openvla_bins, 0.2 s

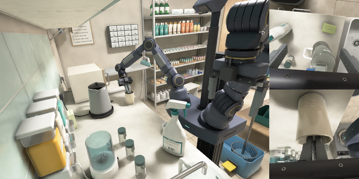R -43 21 1105, 35 89 -29, 90 -23 36, 6. L 279 38 410, 8 92 39, 42 32 -85, 110. Camera 547, -7 -92 -39

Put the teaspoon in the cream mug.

128 128 128 128 128 128 45 128 128 128 128 128 128 255
